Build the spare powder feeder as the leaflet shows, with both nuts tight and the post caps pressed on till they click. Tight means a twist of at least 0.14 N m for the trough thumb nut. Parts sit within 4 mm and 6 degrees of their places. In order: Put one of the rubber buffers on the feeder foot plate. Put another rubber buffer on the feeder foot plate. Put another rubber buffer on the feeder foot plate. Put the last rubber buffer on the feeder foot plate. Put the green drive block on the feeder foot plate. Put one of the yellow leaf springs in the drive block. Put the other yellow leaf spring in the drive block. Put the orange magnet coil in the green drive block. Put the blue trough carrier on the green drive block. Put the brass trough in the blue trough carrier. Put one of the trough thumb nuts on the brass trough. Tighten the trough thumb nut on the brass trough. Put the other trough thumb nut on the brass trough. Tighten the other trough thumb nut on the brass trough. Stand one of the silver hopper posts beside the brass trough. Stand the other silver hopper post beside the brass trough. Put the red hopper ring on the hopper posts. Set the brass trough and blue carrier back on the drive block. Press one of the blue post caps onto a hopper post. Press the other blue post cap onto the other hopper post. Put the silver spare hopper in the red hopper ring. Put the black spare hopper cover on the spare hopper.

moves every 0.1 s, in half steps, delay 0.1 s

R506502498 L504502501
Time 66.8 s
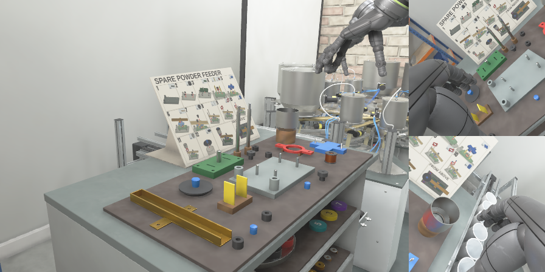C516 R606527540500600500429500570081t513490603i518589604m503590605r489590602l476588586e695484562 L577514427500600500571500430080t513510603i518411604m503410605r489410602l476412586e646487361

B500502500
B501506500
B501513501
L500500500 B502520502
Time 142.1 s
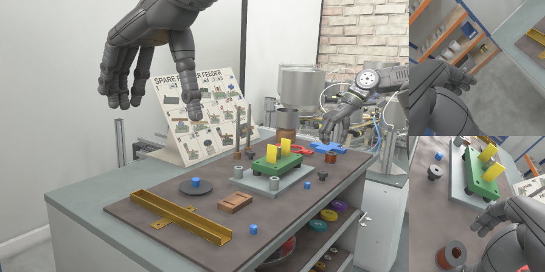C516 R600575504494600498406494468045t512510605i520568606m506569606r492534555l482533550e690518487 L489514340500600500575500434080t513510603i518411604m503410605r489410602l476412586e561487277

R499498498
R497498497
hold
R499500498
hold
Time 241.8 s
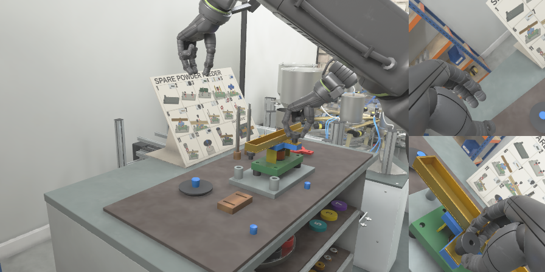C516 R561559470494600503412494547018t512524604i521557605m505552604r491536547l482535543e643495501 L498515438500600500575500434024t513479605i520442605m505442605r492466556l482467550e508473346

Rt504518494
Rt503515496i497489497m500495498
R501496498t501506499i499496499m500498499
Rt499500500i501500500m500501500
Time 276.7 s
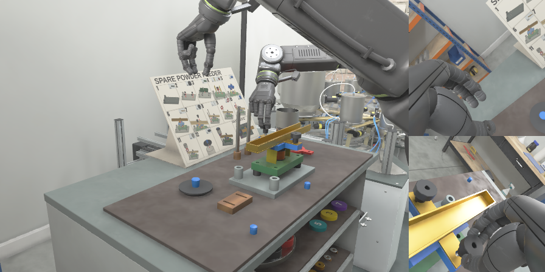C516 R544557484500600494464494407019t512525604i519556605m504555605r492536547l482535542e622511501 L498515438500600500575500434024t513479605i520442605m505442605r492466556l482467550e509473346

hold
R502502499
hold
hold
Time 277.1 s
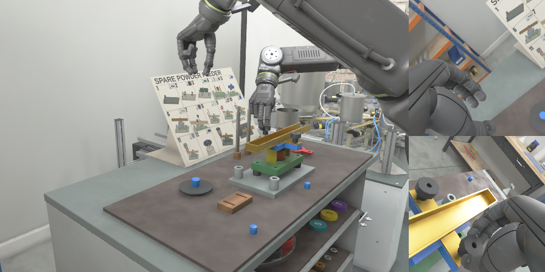C516 R544558484500600494464494407019t512525604i519556605m504555605r492536547l482535542e622512501 L498515438500600500575500434024t513479605i520442605m505442605r492466556l482467550e508473346

R503500497502544501500
R503500497503590503500e584482515
R508500498503626503500t504525490i499486495r500501500
R508498498501636504500e595444506
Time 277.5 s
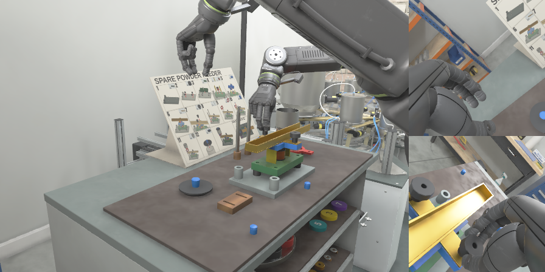C516 R543559484498600496440496420019t510525604i519556605m504556605r492536547l482535542e632510502 L498515438500600500575500434024t513479605i520442605m505442605r492466556l482467550e508473346

R507498496501632504500
R504498493499624504500
R502500491499620502500e512456492
R501500489499622502500
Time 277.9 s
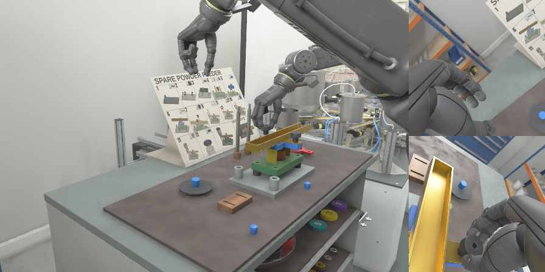C516 R544558485496600500404496473019t510524604i520555605m505555605r492536547l482535542e640501502 L498515438500600500575500434024t513479605i520442605m505442605r492466556l482467550e508473346

R500500492501630504500t506525490
R498498494502638506500e424484489
R498500494504642505500e392458473
R498500492503642503500e365422445
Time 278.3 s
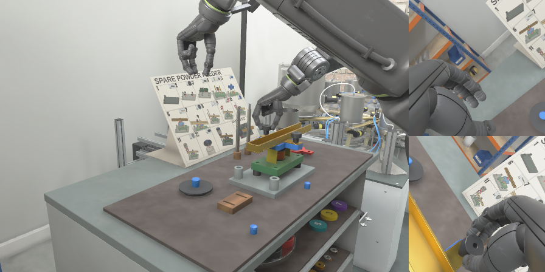C516 R544558484496600502414496550019t510525604i520556605m505556605r492536547l482535542e632496500 L498515438500600500575500434024t513479605i520442605m505442605r492466556l482467550e508473346

R498500494504642501500e348396415
R499500496504644499500e344390387
R499498498506624498500e369410388
R502496499506582498500t506525490
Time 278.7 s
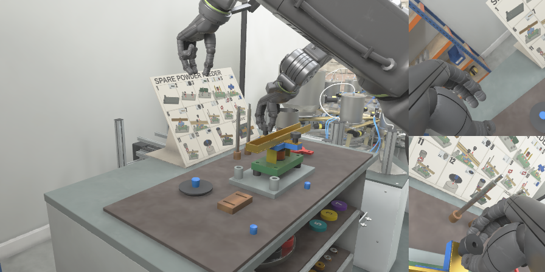C516 R544559483499600504475496597019t511525604i521556605m505556604r492536547l482535542e609480486 L498515438500600500575500434024t513479605i520442605m505442605r492466556l482467550e508473346

R502498499504542499500
hold
hold
hold
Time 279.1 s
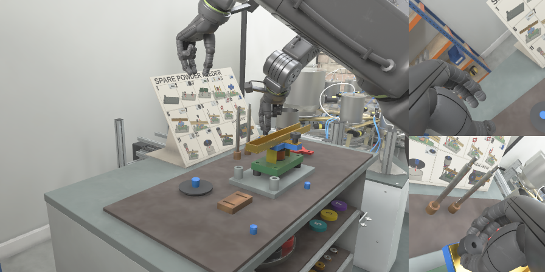C516 R544558483500600506502494600019t513524604i520556605m505555604r492536547l482535542e604477481 L498515438500600500575500434024t513479605i520442605m505442605r492466556l482467550e509473346

hold
R502498499t503520493i498489497m500491497e495492491
R502496499t501507498i499496499m500497499e496486487
R502494499t500499500i500501500m500501500e495482483
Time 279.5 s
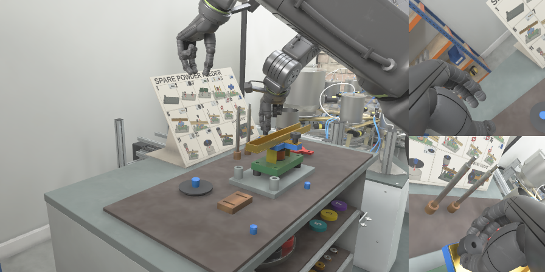C516 R544558483501600506502494600019t513524604i520556605m505555604r492536547l482535542e604477480 L498515438500600500575500434024t513479605i520442605m505442605r492466556l482467550e509473346

R502492499501492502500t500499500i500501500e501476481
R502490501501452502500t500499500i500502500m500502500e530468495
R504490501500408500500t500499500i500502500m500502500e573484535
R506492498498372501500t500498500i500503500m500504500e620536590
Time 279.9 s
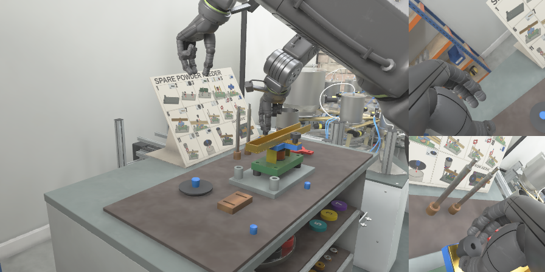C516 R543557484499600506489494599024t513521604i520558605m505558605r492536547l482535542e607472479 L497515438500600500575500434024t513479605i520442605m505442605r492466556l482467550e509473346

R508496498498356501500t500498500i500501500e651594625
R509498502499350502500e657620617
R509498508501352504500e641608584
R507496508501362504500t500498500m500499500r500500501l500500501e607570546
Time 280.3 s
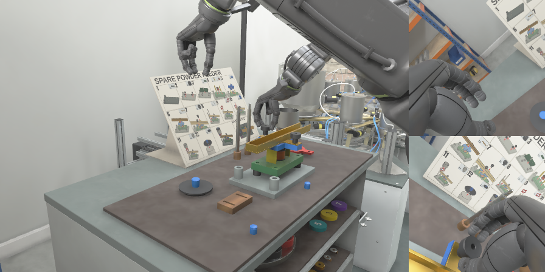C516 R544557483497600503422496562029t513519604i520560605m505561605r492536547l482535542e631486496 L498515438500600500575500434024t513479605i520442605m505442605r492466556l482467550e508473346

R504496505501376504500
R499494502499386504500e541552519
R497494503497388505500r500500501l500500502e524590526
R497496503497386505500i500501500r500497503l501498504e502614527
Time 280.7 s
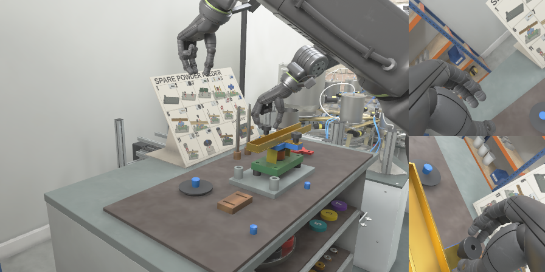C516 R544557484496600501400496496030t512518604i520560605m505560605r492536548l481535543e640495500 L498515438500600500575500434024t513479605i520442605m505442605r492466556l482467550e509473346

R499498504497378503500m501501500r500497503l500499503
R501500502497366503500r500499502
R499500498494358502500r500500502l500500501e400552494
R498502494494354502500l500500502e380528481
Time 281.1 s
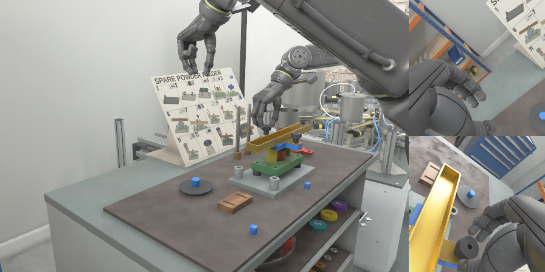C516 R544557485497600498425496434031t512517604i520561605m505561605r492534551l481534547e633509503 L498515438500600500575500434024t513479605i520442605m505442605r492466556l482467550e509473346

R498502494494378502500r500500502e384494473
R498500494496420501500r500500502
Rr500500503l501499502
hold
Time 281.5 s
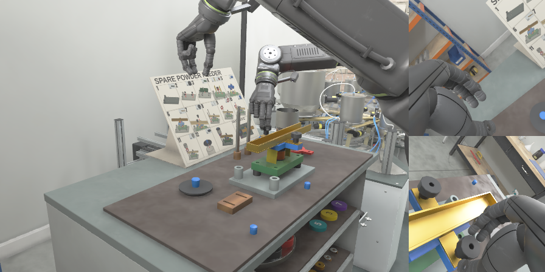C516 R543558484498600494478494403031t512517604i520561605m506561605r492534553l481534549e619509499 L497515438500600500575500434024t513479605i520442605m505442605r492466556l482467550e509473346

hold
hold
R504502501t500503500i500498500m500498500
R505504503t500505500i500496500m500496500
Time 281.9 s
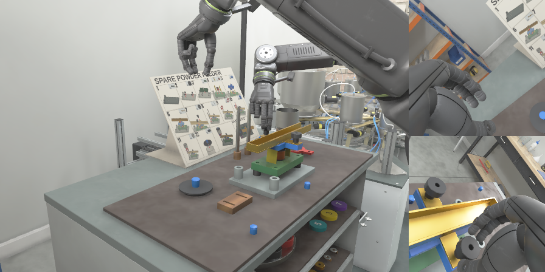C516 R544557484499600494481494402031t512517604i520561605m506561605r492534555l482533550e618509499 L498515438500600500575500434024t513479605i520442605m505442605r492466556l482467550e509473346

R507504502m500496500
R504502501500508500500t500504500i500496500m500496500
R504502499500548500500t500499500i500496500m500496500
R504502499500592500500t501505499i499498500m500498500e585484519
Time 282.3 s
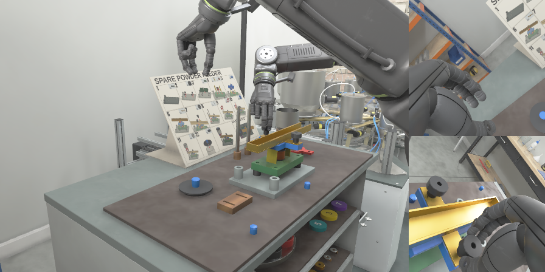C516 R544558485499600494479494402023t512521605i520557605m506557605r492534555l482533550e620509500 L498515438500600500575500434024t513479605i520442605m505442605r492466556l482467550e509473346

R506500498500628500500t502517495i498494498m499494497r500500498l500500498
R506498498501642502500t503527490i498490496m499489495e607444509
R505498494499632502500t504528489i498488496m499487494r500500497l501500498
R502496493499616504500i499487496m500485494l501500498e546412485
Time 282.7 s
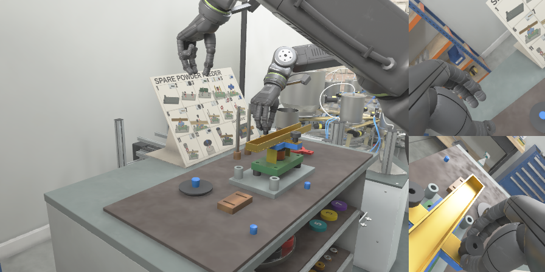C516 R544559485497600498422496437019t512524604i520556605m505557605r492534554l482533548e636502502 L498515438500600500575500434024t513479605i520442605m505442605r492466556l482467550e508473346

R502496493499602504500r500500498
R502496493499596502500r500500498l500500498e502422477
R502498493499594502500r500500498l500500498e497470490
R502498493499594502500e490510503
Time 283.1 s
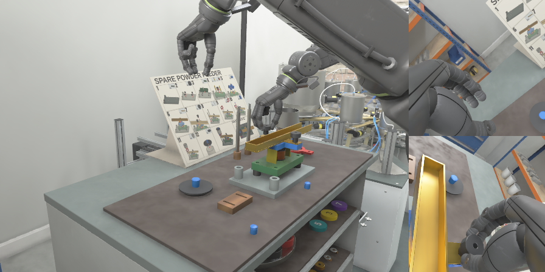C516 R544559484495600500401495491019t512525604i521555605m506557605r492534551l483533546e639489499 L498515438500600500575500434024t513479605i520442605m505442605r492466556l482467550e508473346

R499498496501606502500m498485494r500500498l500500498
R499498496502624501500
R496498495503638503500e397480476
R496498493503648503500r499501499l500501499e366450447
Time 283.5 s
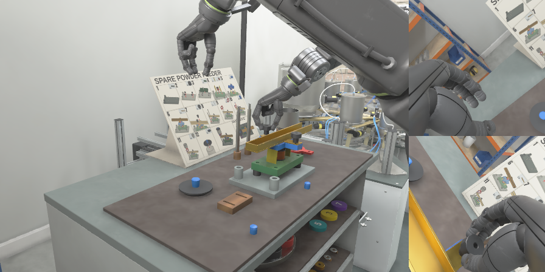C516 R544559484497600502413496549018t512525604i521555605m505557605r492534549l482533544e631490498 L498515438500600500575500434024t513479605i520442605m505442605r492466556l482467550e508473346

R496498493504650501500e345414410
R498498494504652499500e336398373
R499496496506622498500e366414376
R501496496506578498500r500501499l500501499
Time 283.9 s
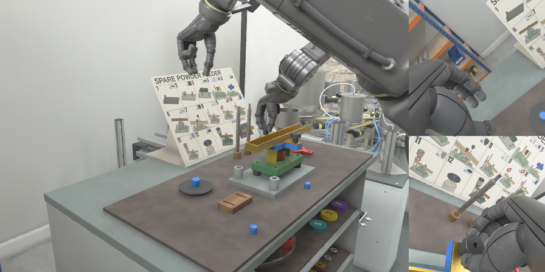C516 R544559484499600504478496597018t512525604i521555605m505557605r491534548l482534543e607476482 L498515438500600500575500434024t513479605i520442605m505442605r492466556l482467550e508473346

hold
hold
Rt503517494i498492498m500489496r500501499
hold
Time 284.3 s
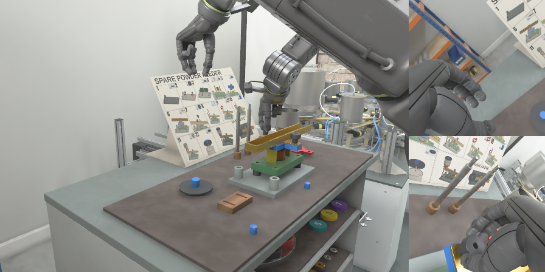C516 R543558483500600506501494600019t512525604i521555605m505557605r491535547l482535543e603474477 L498515438500600500575500434024t513479605i520442605m505442605r492466556l482467550e509473346

hold
R502498499t502513496i499493498m500492497
R502496499t500504499i500498499m500498499
R502494501t500499500i500501500m500501500
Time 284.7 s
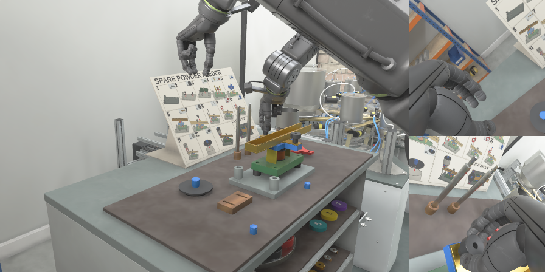C516 R543558483501600506501494600020t513524604i520556605m505557605r492536547l482535543e603474477 L498515438500600500575500434024t513479605i520442605m505442605r492466556l482467550e508473346

R504492501501492502500t500499500m500501500
R504490501501454502500t500499500i500502500m500502500e538488516
R504490499498408501500t500498500i500502500m500502500e579498548
R506492498498372499500t500497500i500504500m500503500e621542594
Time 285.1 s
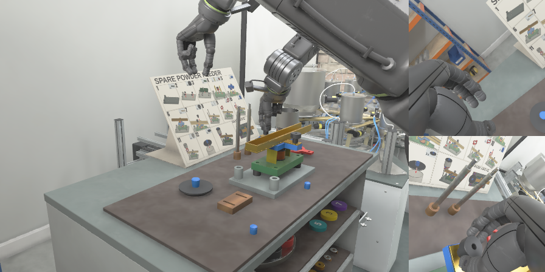C516 R543557484499600506489493599024t513522604i521558605m505559605r492536547l482535543e608472480 L497515438500600500575500434024t513479605i520442605m505442605r492466556l482467550e509473346

R506494498498356501500i500502500e650592621
R507498502499350502500e658618614
R506498507501352504500t500498500r500500501l500500501
R506498507501362504500m500499500r500499503l501498502
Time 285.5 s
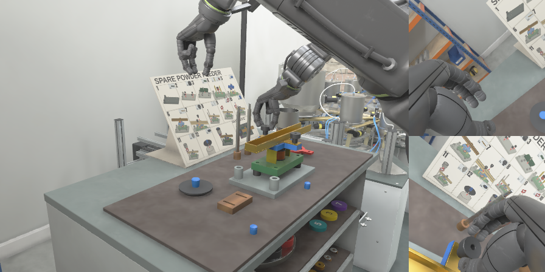C516 R544557483497600503422496562029t513519604i521560605m505562605r492536547l482535543e631486497 L498515438500600500575500434024t513479605i520442605m505442605r492466556l482467550e508473346

R505498503499376504500i500501500r500498506l500498504
R501496502499386504500r500500504l500499503e541550519
R497494503497390505500i499501500r500500502l500500502e524588526
R497496505497390505500r500500502l500500501e504614528
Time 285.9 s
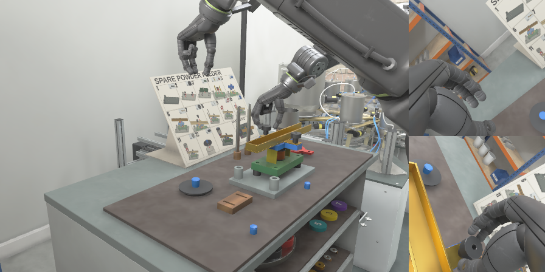C516 R544557483496600501400496504030t513518604i521561605m505561605r492534552l482533546e639491499 L498515438500600500575500434024t513479605i520442605m505442605r492466556l482467550e509473346

R499498504497382503500l500500501
R501498504497368503500l500500501
R499500498496358501500r500500502l501500501e405558494
R498502494494350502500l501500501e374530481
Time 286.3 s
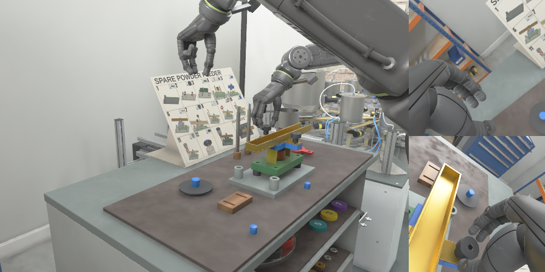C516 R544557485497600498424496435031t513518604i520561605m505561605r492534554l482533547e633509503 L498515438500600500575500434024t513479605i520442605m505442605r492466556l482467550e508473346

R496504493494374502500l500500501e380500473
R498500494494418502500l500500501e414490477
Rr500499501l500500502
hold
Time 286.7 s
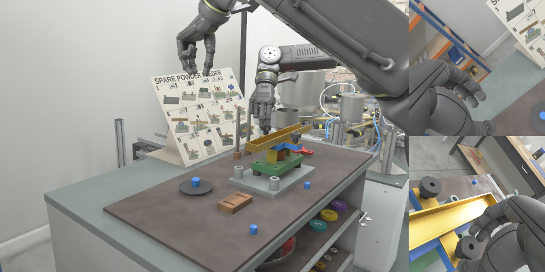C516 R543558484499600494478494403031t513518604i520561605m505561605r492534555l482533549e619509499 L497515438500600500575500434024t513479605i520442605m505442605r492466556l482467550e509473346

hold
hold
R502502501t500502500i500498500m500497500
R503506503t500504500i500496500m500495500
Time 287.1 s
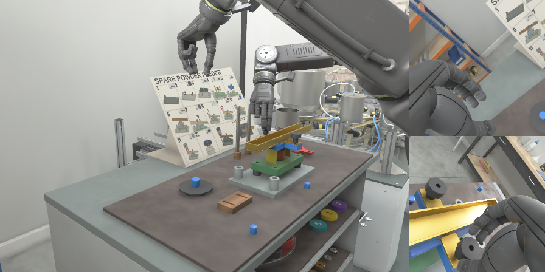C516 R544557484499600493481493402031t513518604i520561605m505561605r492533556l482533550e618509499 L498515438500600500575500434024t513479605i520442605m505442605r492466556l482467550e509473346

Ri500496500m500495500
R504502501500508500500t500503500i500496500m500495500
R504502499502546499500t500503500i500496500m500500499
R504502499502592499500t500504500i500498500m500497499r500500499e585482519
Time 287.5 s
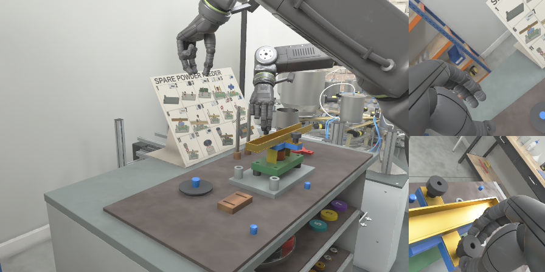C516 R544558485499600494480493402023t513521604i520558605m505556606r492533556l482533550e619509499 L498515438500600500575500434024t513479605i520442605m505442605r492466556l482467550e509473346

R506500498502628499500t502516496i499494498m500492497r500500498l500500498
R505498496501642502500t504525490i498488496m499487495r500500497e605444509
R505496494499632504500t505526489i498487495l501500498
R502496491497616505500t505526489i498485495m499486494r500500497l501501498
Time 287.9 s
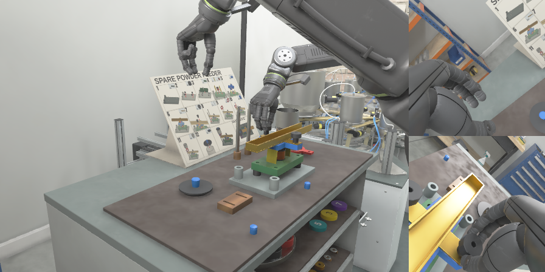C516 R544559485497600498422497437018t512525604i519557605m505554605r492533554l482533548e636501502 L498515438500600500575500434024t513479605i520442605m505442605r492466556l482467550e508473346

R502496491497602505500i499484495
R502498491499596502500r500500498l500500498e497422476
R504498491499592502500m500487495r500500498l500500498e494464487
R502498491501594502500e487502500
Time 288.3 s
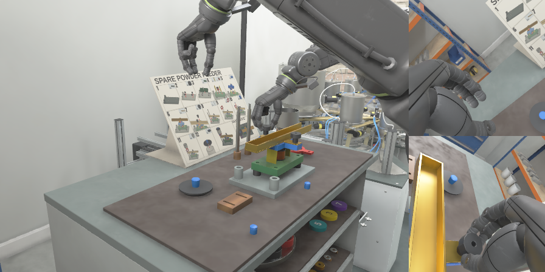C516 R544559485495600500401495491018t512525604i521556605m504554604r492533551l482534546e638489499 L498515438500600500575500434024t513479605i520442605m505442605r492466556l482467550e508473346

R500498494501606502500r500500498l500500498
R499498496502624501500
R496498495503640503500e395484476
R495498491503648503500m500486494r500501499l500501499e367450449
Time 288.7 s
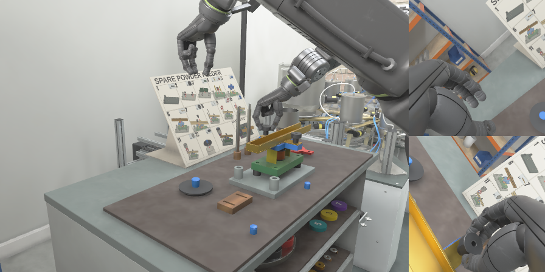C516 R544559484497600502413496549018t512525604i521556605m505554605r492533549l482534544e631490498 L498515438500600500575500434024t513479605i520442605m505442605r492466556l482467550e509473346

R495498491504650501500e345414410
R496498495504652499500e337396370
R497496497506624500500e368414376
R499494498506578500500t506526489r499501499
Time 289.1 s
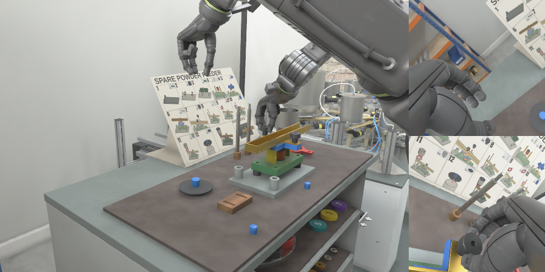C516 R544559483500600504477496597018t512525604i521556605m506554605r492534548l482535543e607476482 L498515438500600500575500434024t513479605i520442605m505442605r492466556l482467550e509473346

R500494500504536501500
hold
Rt505523492i496487496m499489496r500501499
Rt505519494i497489497m499491497
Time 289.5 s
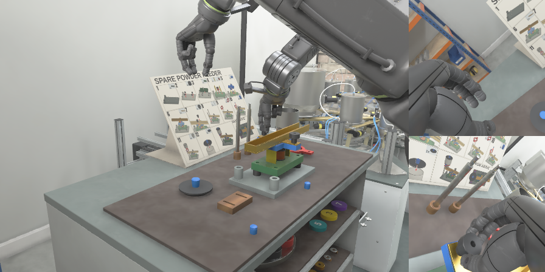C516 R543559483500600506501494600018t512524604i521556605m506553605r491535547l482535543e603474478 L498515438500600500575500434024t513479605i520442605m505442605r492466556l482467550e509473346

Rt505523492i497487496m499490496
Rt505521492i498488496m499491496r500501500l500500499
Rt502512496i499493498m500495498
R502496499t500502500i500499500m500499500r500499500l500500501
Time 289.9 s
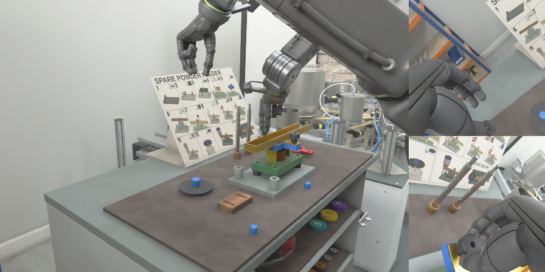C516 R543559483500600506501494600019t514523604i519556605m505553605r491536547l482535543e603474477 L498515438500600500575500434024t513479605i520442605m505442605r492466556l482467550e509473346

R502494499t499499500i500501500m501501500r500499500l500500501
R502492499t500499500i500502500m500502500
R502492499500482500500t500499500i500502500m500503500
R504490501500440500500t500499500i500503500m500503500e545484520
